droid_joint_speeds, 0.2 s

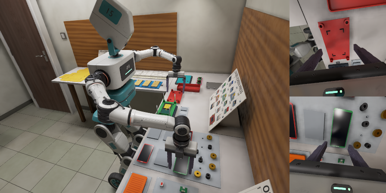R joints 91 48 -103 60 -84 80 -78, 565 -414 840, -1 0 -100, 100 0 -1, 81. L joints 76 71 -82 112 95 -77 -50, 410 280 861, 1 -26 -97, 100 2 0, 122. Torso joints 328. Base. Camera 632 -896 1516, -34 80 -50, 93 35 -9

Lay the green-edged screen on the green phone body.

[-0.13, -0.03, -0.01, -0.05, -0.02, -0.13, -0.01, 0.37, 0.00, 0.00, 0.00, 0.00, 0.00, 0.00, 0.00, 0.05, 0.000, 0.000, 0.000, 0.00]
